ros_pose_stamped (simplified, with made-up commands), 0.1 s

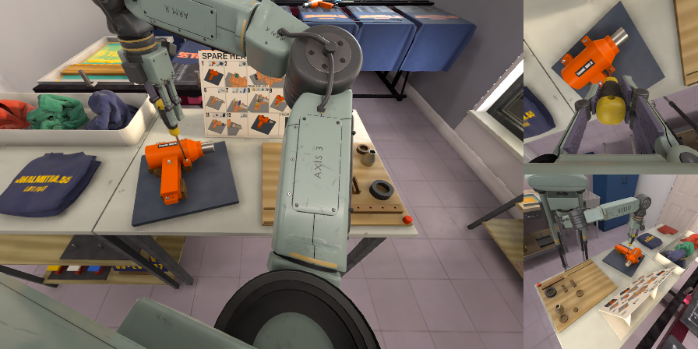R 571 401 237, 2 -1 -100, -6 -100 1, 30. Base. Head 20 50. Camera 228 26 535, 60 22 -77, 34 -94 0
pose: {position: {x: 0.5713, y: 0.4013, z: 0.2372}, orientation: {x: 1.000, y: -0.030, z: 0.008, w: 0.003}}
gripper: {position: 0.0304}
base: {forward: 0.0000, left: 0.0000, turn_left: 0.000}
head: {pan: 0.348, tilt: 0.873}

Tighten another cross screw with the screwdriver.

pose: {position: {x: 0.5714, y: 0.3998, z: 0.2332}, orientation: {x: 0.961, y: -0.277, z: 0.007, w: 0.005}}
gripper: {position: 0.0215}
base: {forward: -0.0001, left: -0.0001, turn_left: 0.000}
